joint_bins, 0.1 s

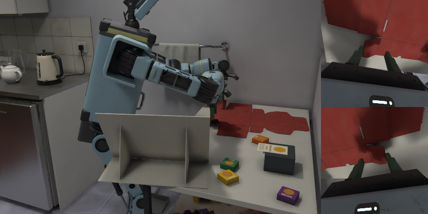R joints 85 14 -86 86 66 -80 99, 480 -1 63, 8 10 -99, -45 -88 -13, 62. L joints 73 15 -30 49 42 -99 -14, 612 253 68, -5 -13 -99, -44 -89 14, 61. Torso joints 476. Base. Camera -4 -1497 641, 12 94 -32, 99 -14 -3

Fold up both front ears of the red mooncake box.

126 130 128 135 115 135 137 121 123 130 136 136 136 128 129 122 128 128 128 128
